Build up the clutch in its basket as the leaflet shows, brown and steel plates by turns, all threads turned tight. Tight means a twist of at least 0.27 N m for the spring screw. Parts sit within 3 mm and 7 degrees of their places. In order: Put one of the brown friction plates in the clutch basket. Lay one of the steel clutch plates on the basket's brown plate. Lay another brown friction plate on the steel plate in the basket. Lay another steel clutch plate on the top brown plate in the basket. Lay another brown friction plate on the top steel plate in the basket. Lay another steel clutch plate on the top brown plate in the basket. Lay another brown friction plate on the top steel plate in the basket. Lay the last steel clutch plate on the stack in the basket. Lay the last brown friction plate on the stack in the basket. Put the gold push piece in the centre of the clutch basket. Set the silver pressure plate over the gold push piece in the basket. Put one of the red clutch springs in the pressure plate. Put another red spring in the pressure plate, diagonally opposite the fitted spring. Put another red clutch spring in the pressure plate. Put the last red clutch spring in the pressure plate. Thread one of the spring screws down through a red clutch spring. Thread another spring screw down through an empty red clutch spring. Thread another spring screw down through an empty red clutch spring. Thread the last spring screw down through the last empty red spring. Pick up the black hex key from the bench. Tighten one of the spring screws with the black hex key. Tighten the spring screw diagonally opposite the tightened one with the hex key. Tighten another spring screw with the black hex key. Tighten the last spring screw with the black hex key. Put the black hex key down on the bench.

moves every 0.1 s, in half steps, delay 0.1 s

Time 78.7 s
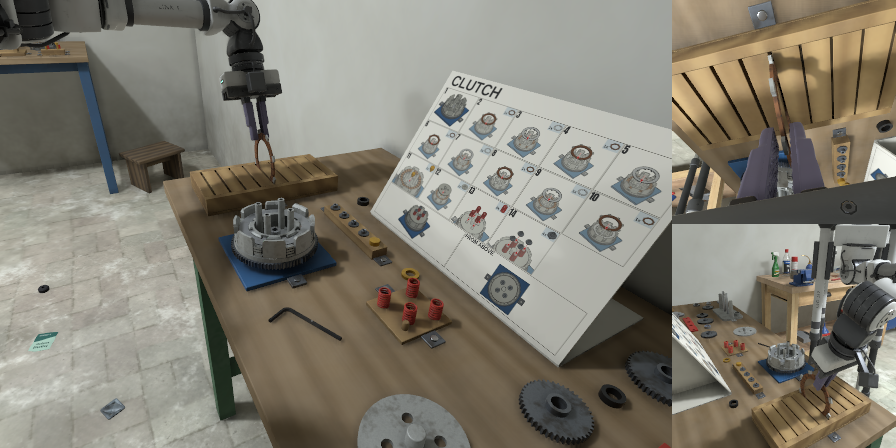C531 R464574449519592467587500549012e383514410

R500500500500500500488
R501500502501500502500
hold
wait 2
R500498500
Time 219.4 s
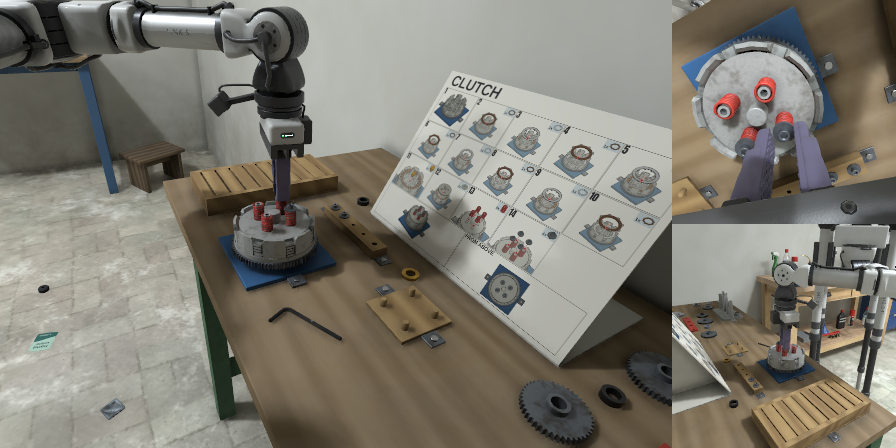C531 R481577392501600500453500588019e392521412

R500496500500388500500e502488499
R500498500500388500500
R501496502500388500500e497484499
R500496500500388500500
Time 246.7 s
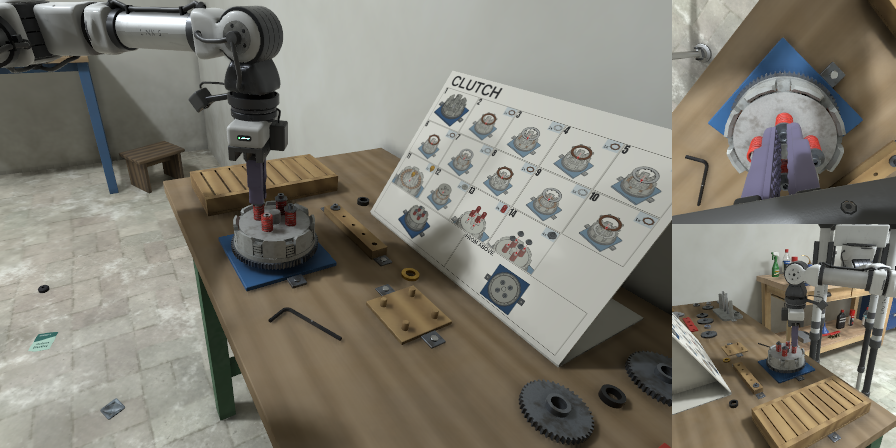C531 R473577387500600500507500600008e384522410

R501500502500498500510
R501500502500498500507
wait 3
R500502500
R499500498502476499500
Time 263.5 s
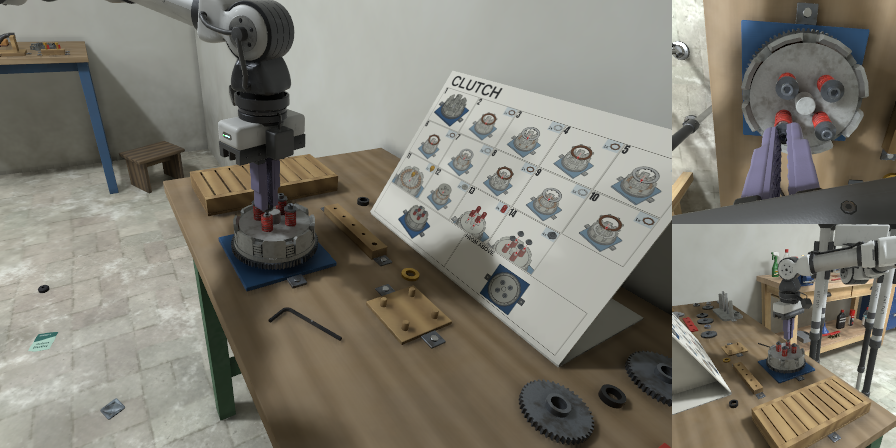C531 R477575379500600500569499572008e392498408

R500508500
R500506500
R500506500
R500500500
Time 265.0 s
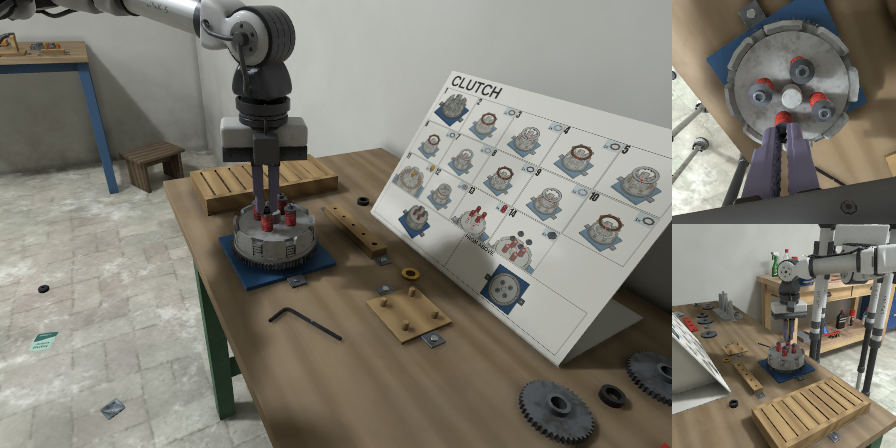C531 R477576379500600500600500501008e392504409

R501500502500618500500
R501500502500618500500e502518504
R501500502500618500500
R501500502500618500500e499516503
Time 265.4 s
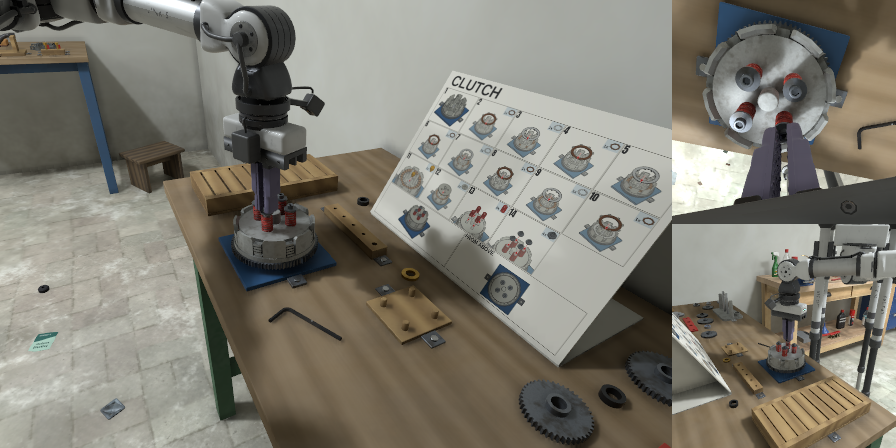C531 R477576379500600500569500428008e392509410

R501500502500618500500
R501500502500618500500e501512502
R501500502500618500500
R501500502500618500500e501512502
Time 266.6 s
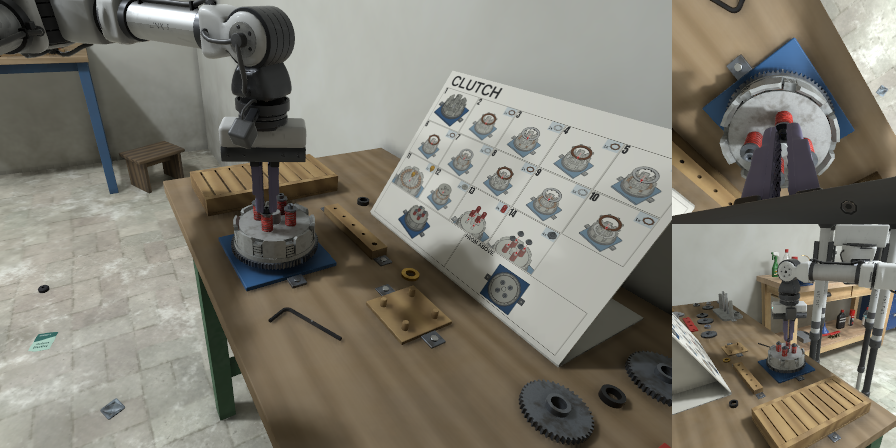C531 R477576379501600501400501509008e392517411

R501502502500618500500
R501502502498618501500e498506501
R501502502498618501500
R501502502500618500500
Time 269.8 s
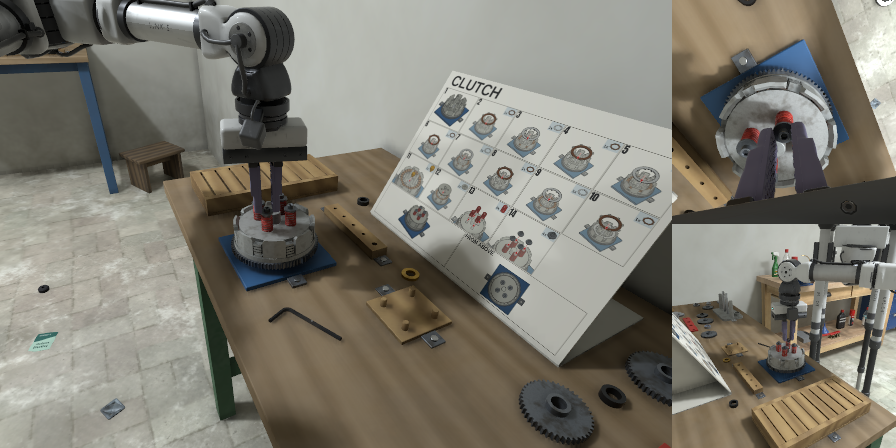C531 R477576379501600500410501457015e391515411

R500500500500382500500
R500500500500382500500e503480496
R500500500500382500500
R500500500500380500500e503480496
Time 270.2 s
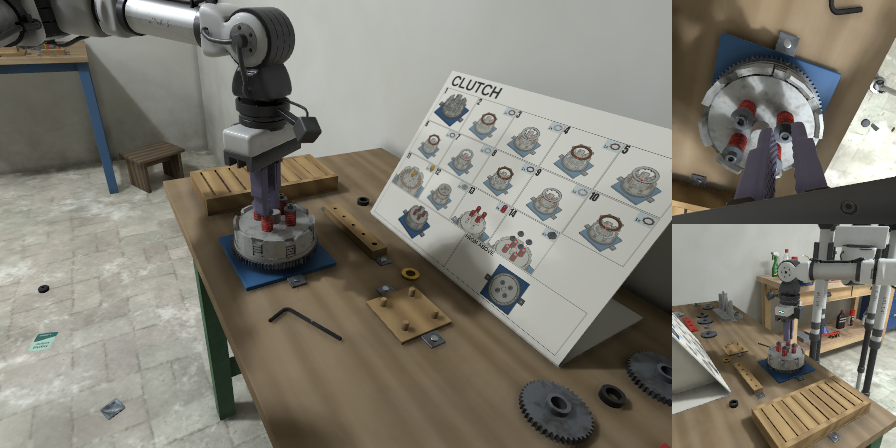C531 R477577379501600500470500405015e391512411

R500500500500380500500
R500500500500382500500e498478496
R500500500500382500500
R500498500500382500500
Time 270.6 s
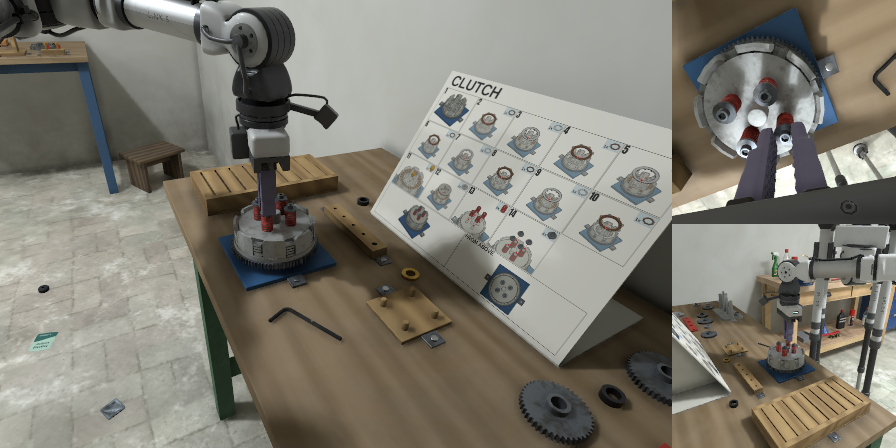C531 R477577379500600500549500413015e391508410

R502500499500380500500e504478496
R500500500500382500500
R500500500500382500500e504474494
R500500500500382500500
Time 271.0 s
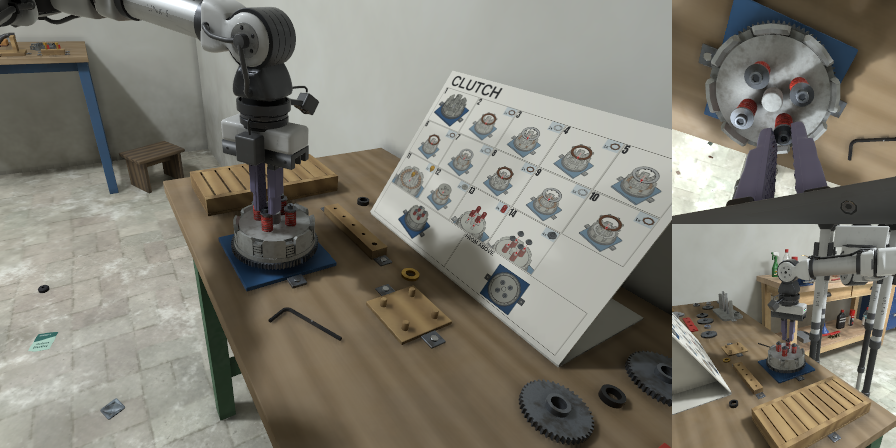C531 R477576379500600500597500476015e392504409

R500500500500380500500e501474493
R500500500500380500500
R500500500500384500500e501474493
R500500500500418500500
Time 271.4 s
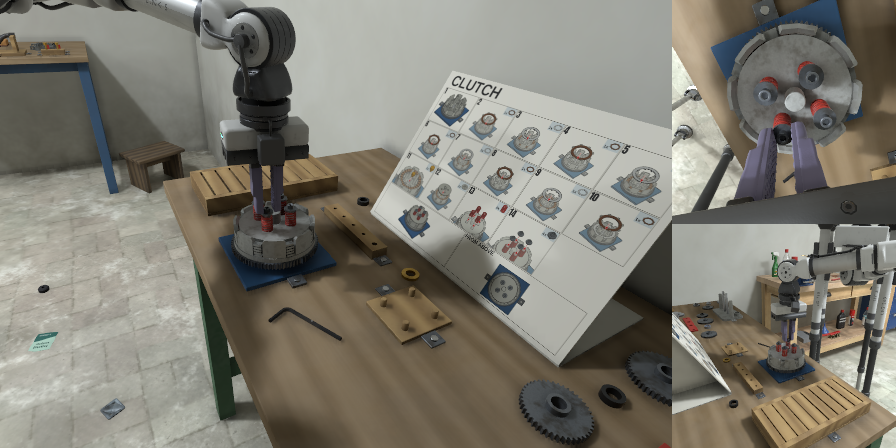C531 R477576379500600500584500555015e392499408

hold
R500500500500492500500
hold
hold
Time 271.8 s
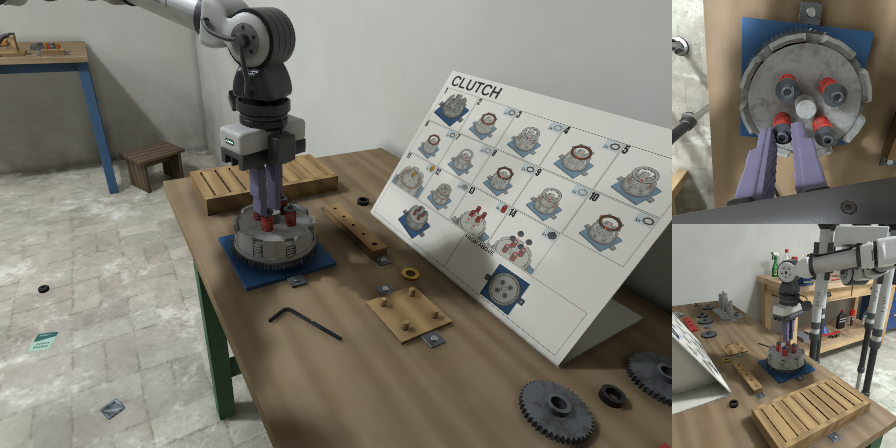C531 R477577379500600500566500575015e393497407

R500500500500500500485
hold
hold
hold
R501500502502518499500
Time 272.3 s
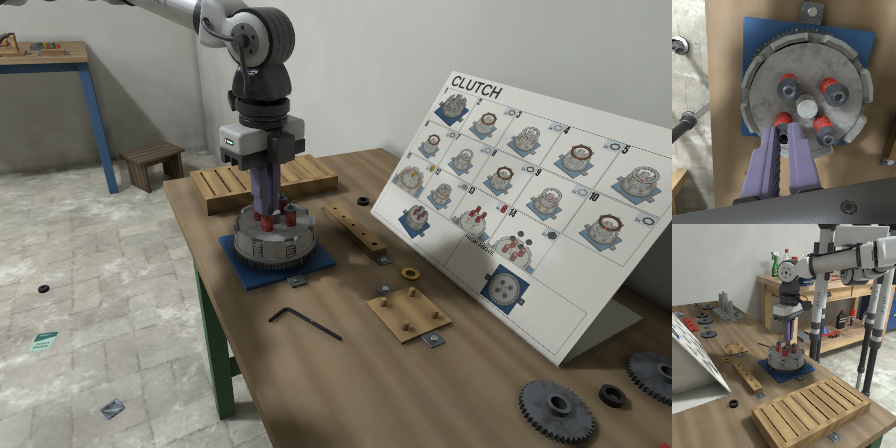C531 R477577379500600500566500575009e393498407

R501500502501560497500e496510502
R501500502499598498500
R501500502500614500500
R501500502500618500500e499524507
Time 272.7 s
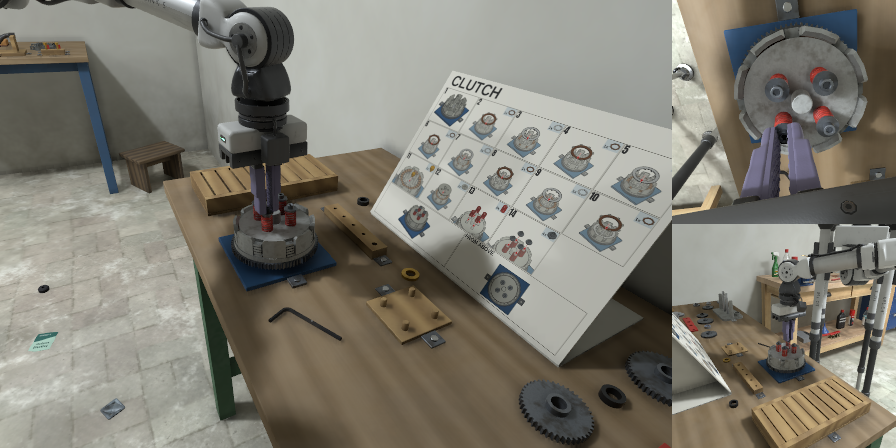C531 R477577379501600499592500538009e392502408

R501500502500618500500
R501500502500618500500e500520504
R501500502500618500500
R501500502500620500500e500520504
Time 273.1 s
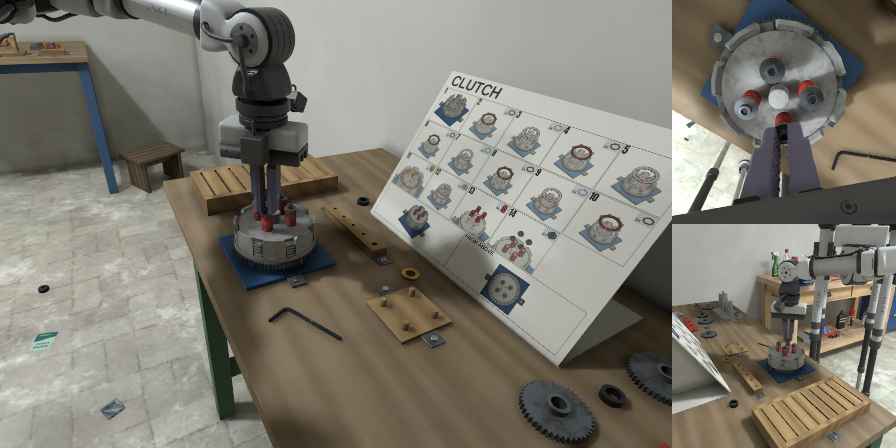C531 R477577379500600500591500459009e392506409

R501500502500620500500
R501500502502618499500e497514504
R501500502500618500500
R501500502500618500500e497516504
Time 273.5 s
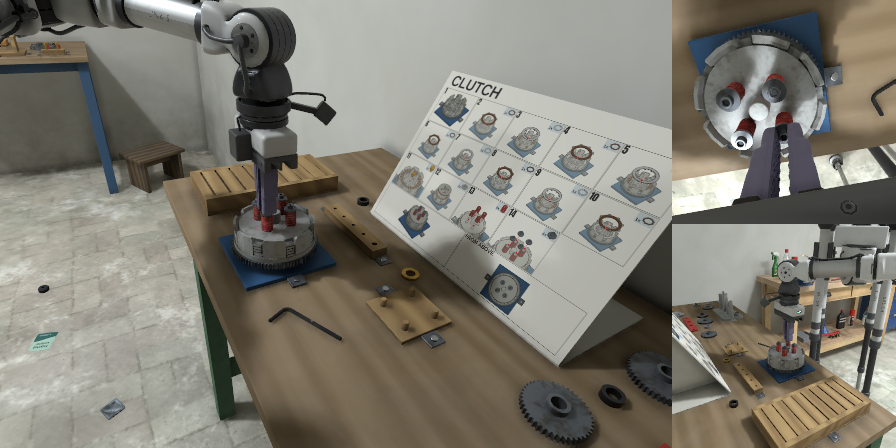C531 R477577379500600500533500406009e392510410

R501500502500618500500
R501500502500618500500e499514503
R501500502500618500500
R501500502500618500500e495512503
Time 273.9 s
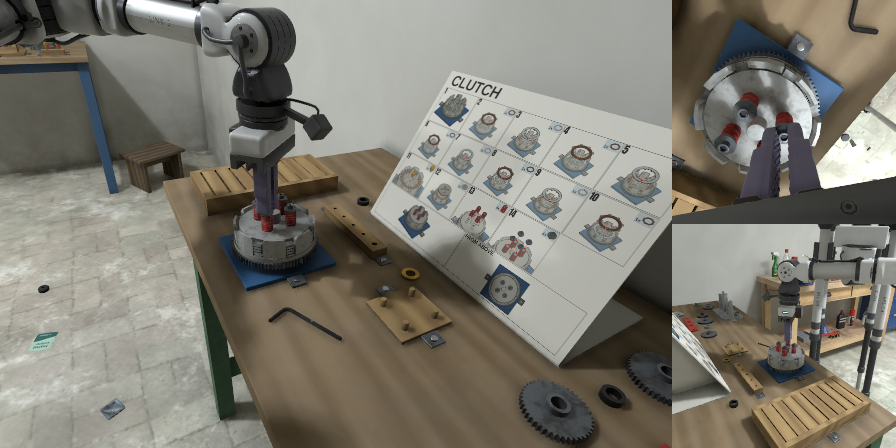C531 R477577379500600500454500411009e392513411

R501500502499618498500
R501500502500618500500e501514502
R501500502500618500500
R501500502500620500500e496508502
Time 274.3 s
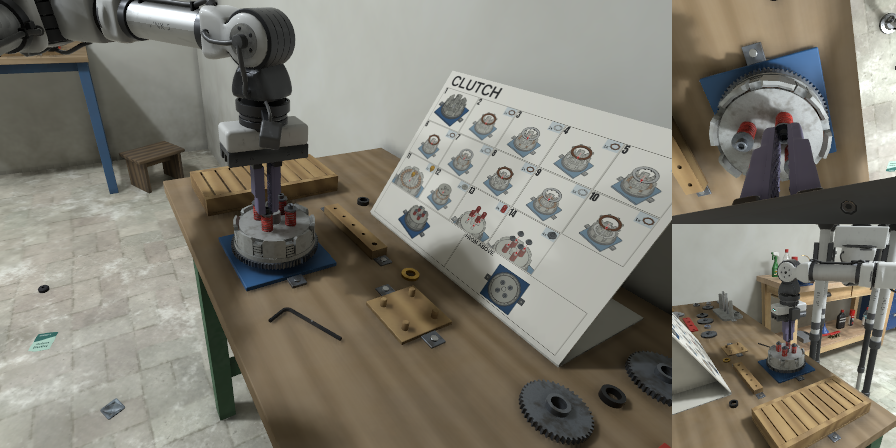C531 R477577379500600500404500473009e392517411

R501500502499620498500
R501500502500618500500e498508501
R501500502500618500500
R501500502500618500500e496510502
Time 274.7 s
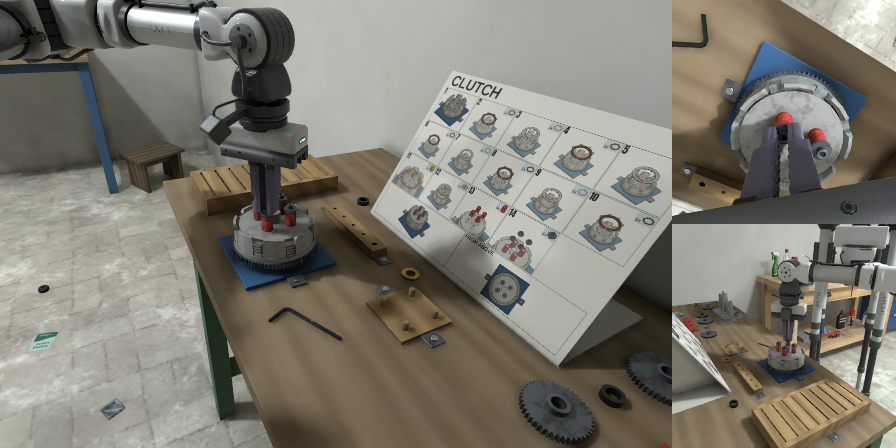C531 R477577379500600500414500551009e392519411

R501500502499618498500
R501500502500618500500e498506501
R501500502500618500500
R501500502500602500500
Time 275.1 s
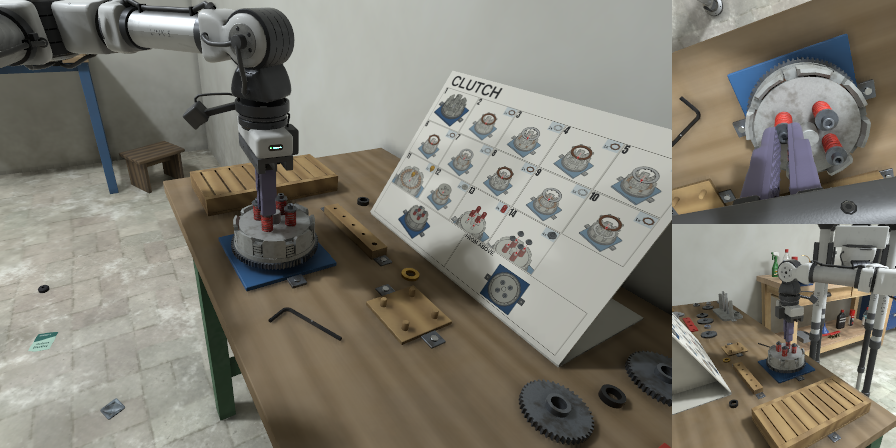C531 R477577379500600500479500598009e392521412

R501500502500560500500
hold
hold
R501500502500500500510
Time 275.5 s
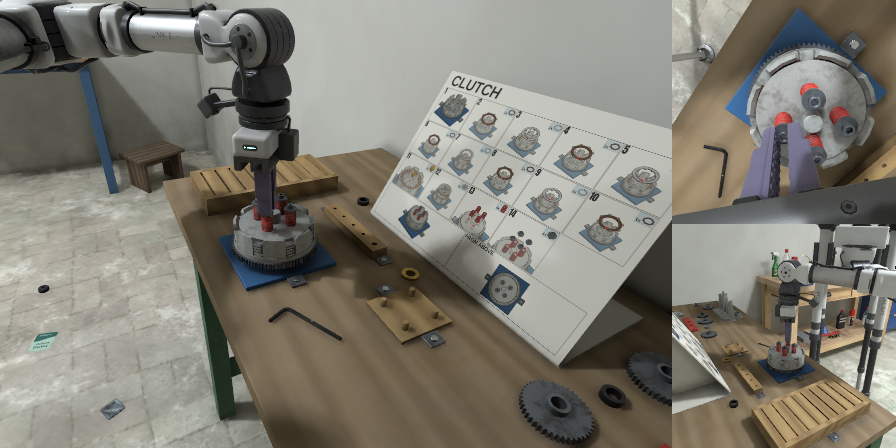C531 R477577379500600500515500599009e392522412

R501500502499500498506
hold
R501500502500498500500
R500500500500496500500e502492499
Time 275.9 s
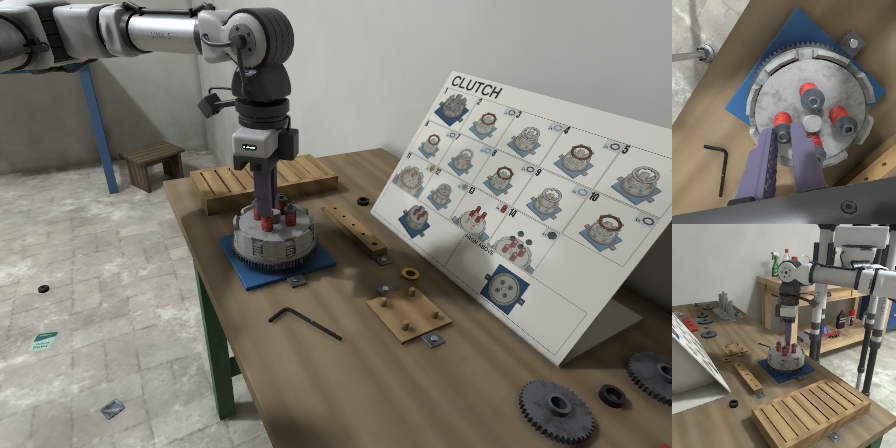C531 R477577379501600500516500599015e391523412

R499500498500462500500e502490499
R499500498500420500500
R500500500500390500500e502492499
R500502500500382500500
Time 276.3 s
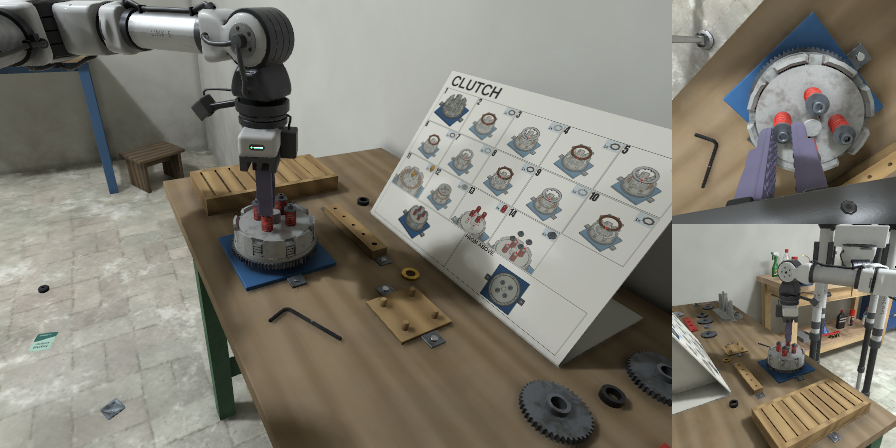C531 R477577379501600500481500598015e392521412

R500500500500382500500e497484499
R500498500500382500500
R500498500500382500500
R500500500500382500500e504488498
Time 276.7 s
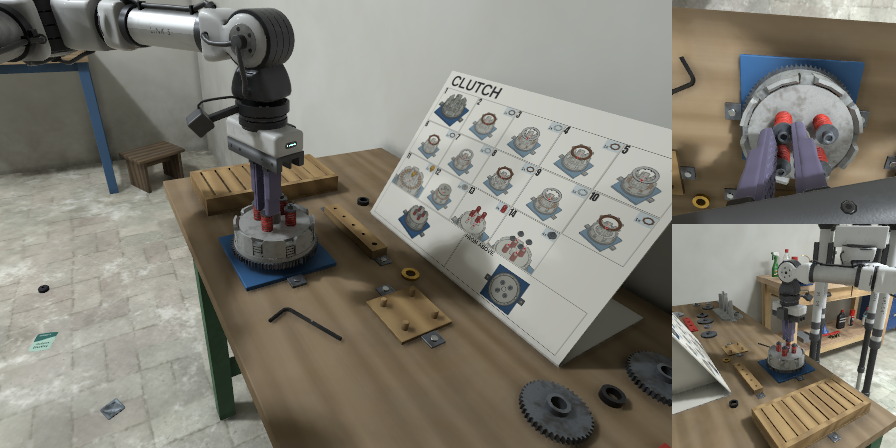C531 R477577379501600500415501553015e391519411

R500500500500382500500
R500500500501382502500e502482499
R500500500501382502500
R500500500500382500500e501482497
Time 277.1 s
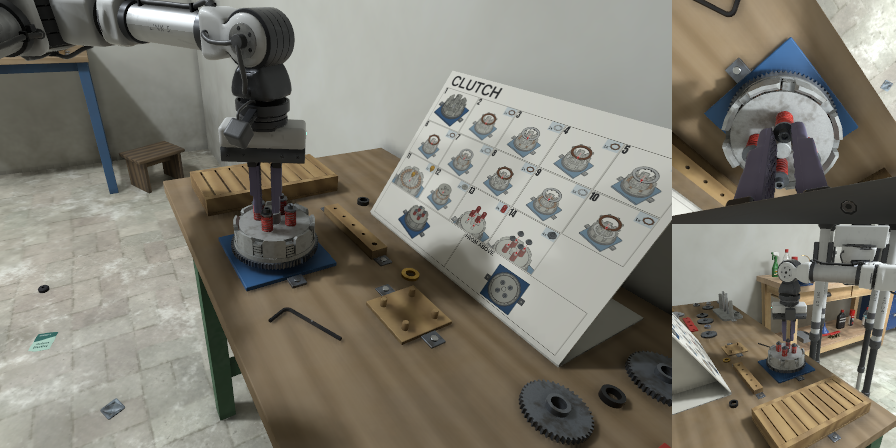C531 R477577379500600500403500475015e392516411

R500500500502382499500
R498500501500382500500
R500500500500382500500e499484498
R500500500500382500500
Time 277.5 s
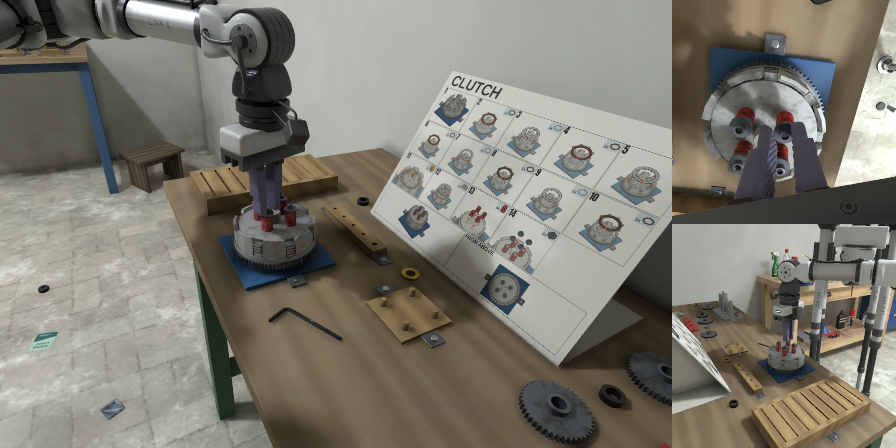C531 R477577379500600500451500413015e391513411

R500500500500382500500
R500500500500382500500e503482496
R500500500500382500500
R500500500500382500500e500476496
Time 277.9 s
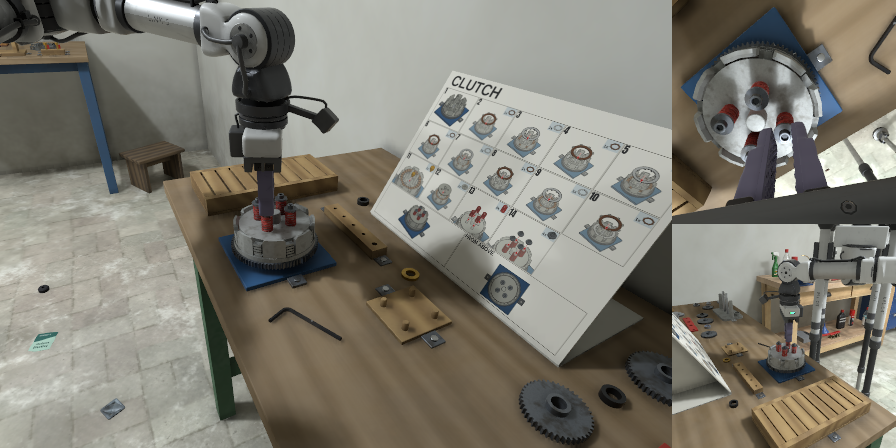C531 R477577379500600500530500405015e392509410

R500500500500382500500
R500500500500382500500
R502500499500382500500e500476496
R500500500500382500500
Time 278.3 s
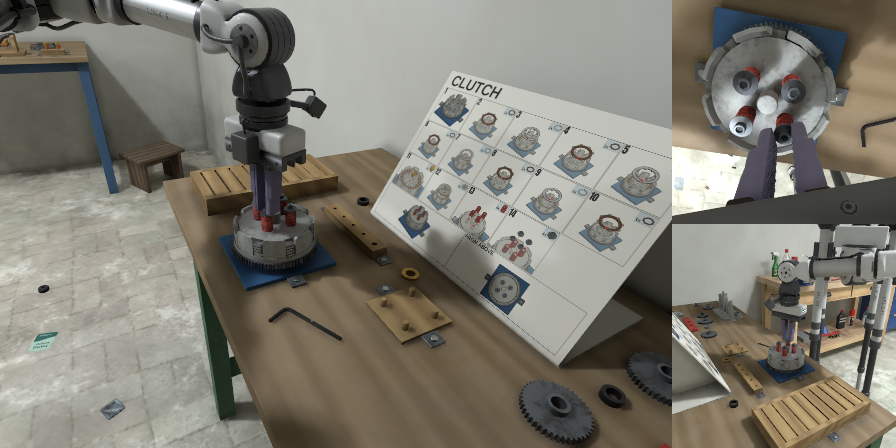C531 R477577379500600500590500456015e392506409

R500500500500382500500
R500500500500382500500e502476495
R500500500500382500500
R500498500500384500500
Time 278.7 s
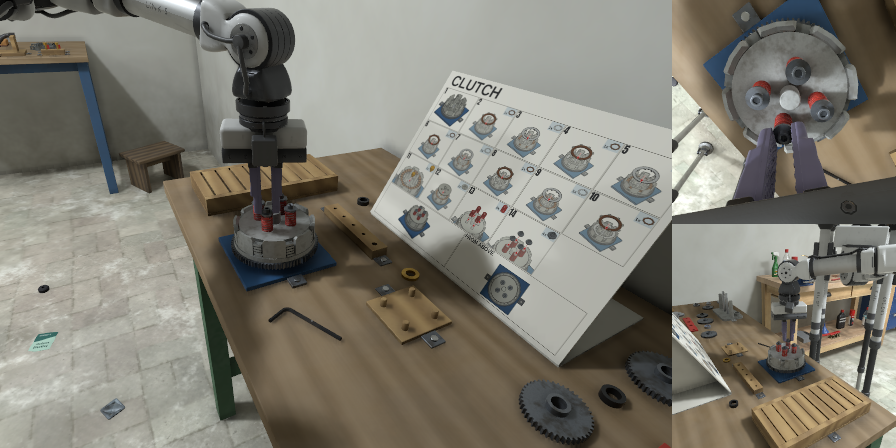C531 R477577379500600500594500535015e392500408

R500500500500418500500e502482495
R500500500500462500500
hold
hold
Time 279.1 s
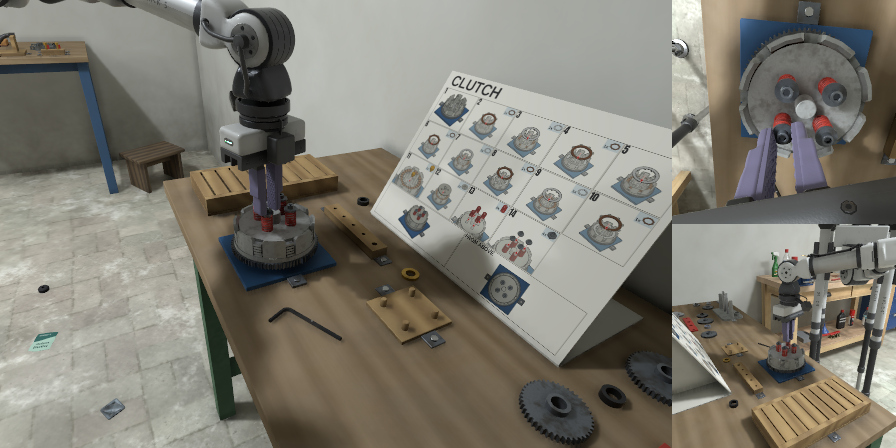C531 R477577379500600500567500574015e392498408

hold
R500500500500500500485
hold
hold
hold
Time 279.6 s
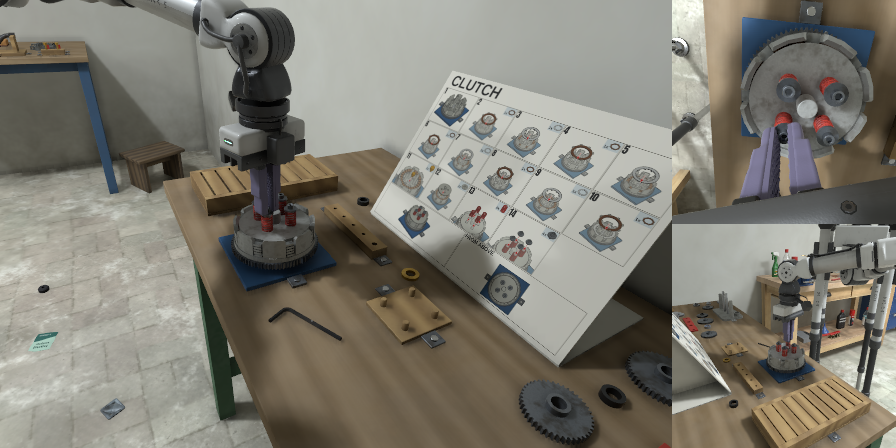C531 R477577379500600500567500574008e392498408

R501500502500516500500
R501500502500558500500
R501500502500596500500e498522505
R501500502500616500500
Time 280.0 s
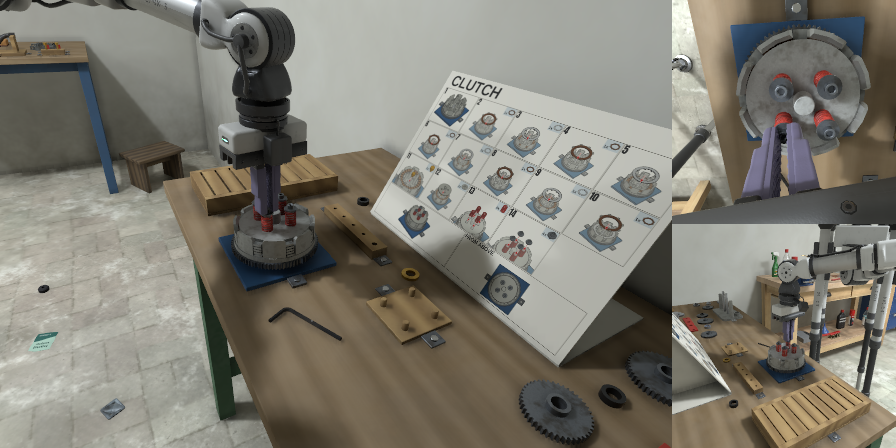C531 R477577379500600500588500547008e392501408

R501500502500620500500e496522506
R501500502499620498500
R501500502499618498500e500522504
R501500502500618500500
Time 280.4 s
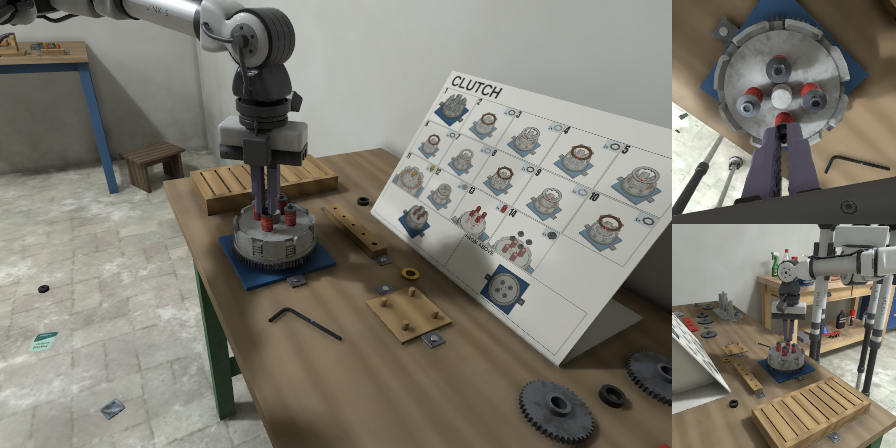C531 R477577379500600499595499468008e391506409

R501500502500618500500e502516504
R501500502500618500500
R501500502500618500500e497514504
R501500502502618499500
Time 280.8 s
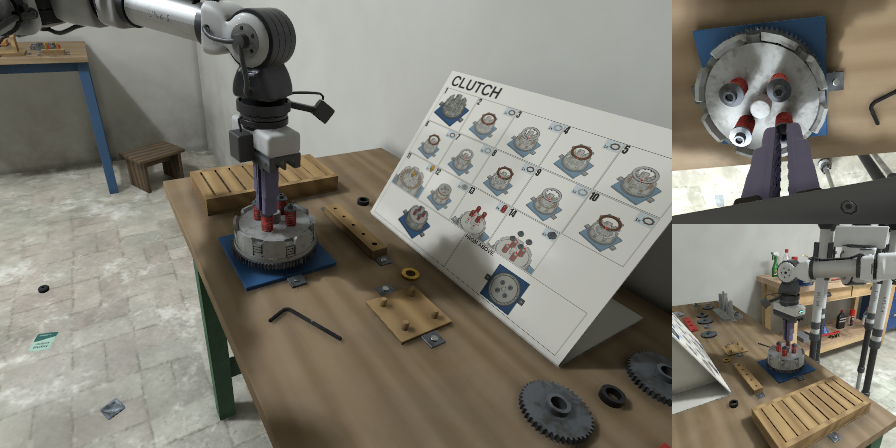C531 R477577379500600500542500409008e392510410

R501500502502620499500e499516503
R501502502500618500500
R501502502500618500500e499514503
R501500502500618500500
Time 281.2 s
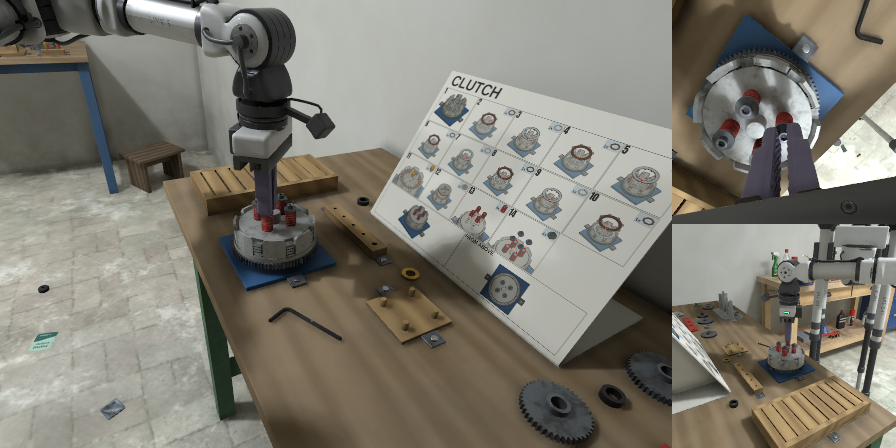C531 R477577379500600500463500407008e392513411

R501502502500618500500e496510502
R501502502500618500500
R501502502500618500500e496512502
R501502502500618500500
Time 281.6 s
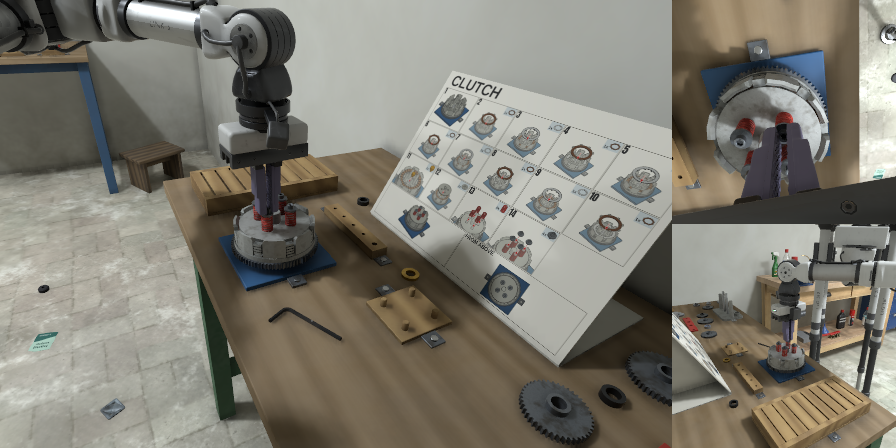C531 R477577379500600501407500463008e392516411

R501502502500618500500e496510502
R501502502500618500500
R501502502500618500500e496512502
R501502502500618500500
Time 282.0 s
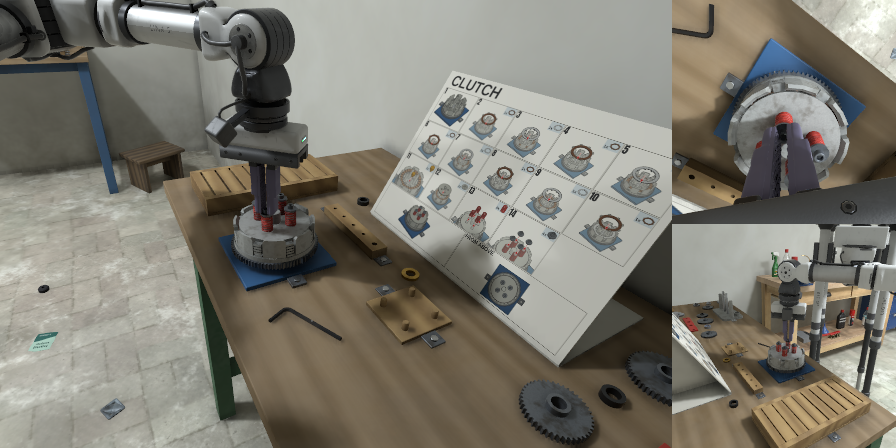C531 R477577379501600501409500542008e392519411

R501502502500618500500e498510501
R501502502500618500500
R501502502498618501500e498506501
R501502502498618501500
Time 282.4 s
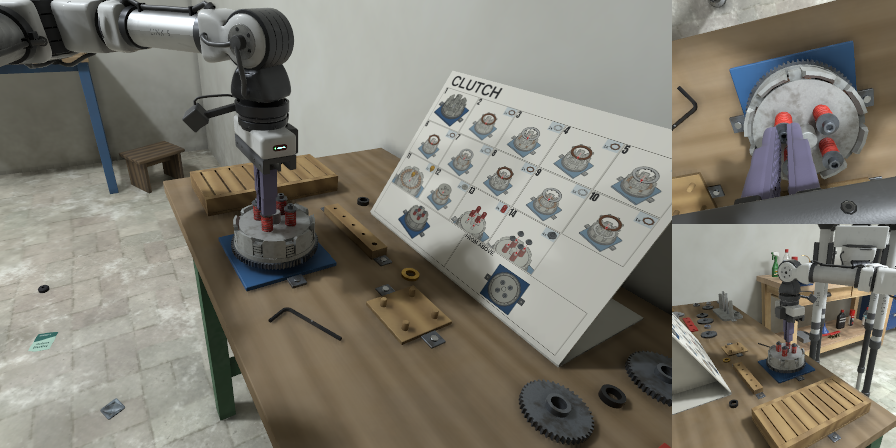C531 R477577379501600500469500595008e391521412

R501502502500602500500
R501502502500560500500
R501502502500522500500
hold
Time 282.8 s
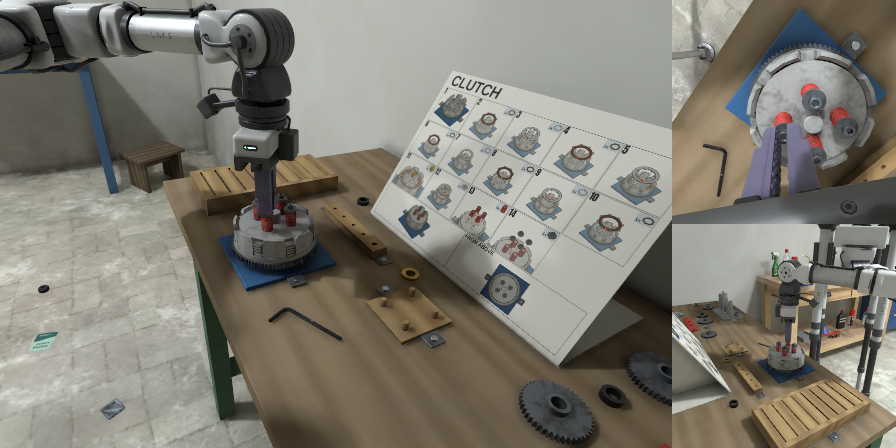C531 R477577379500600500515500599008e392523412

hold
R500500500500500500500
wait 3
R500500500500500500510
R500500500500500500507
hold
hold
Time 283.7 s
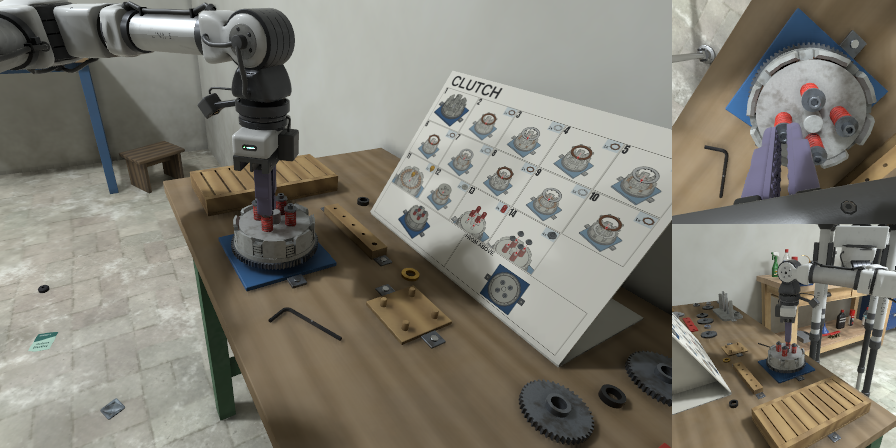C531 R477577379501600500516500599009e392522412

hold
hold
R500500500500488500500
R501500502500448500500
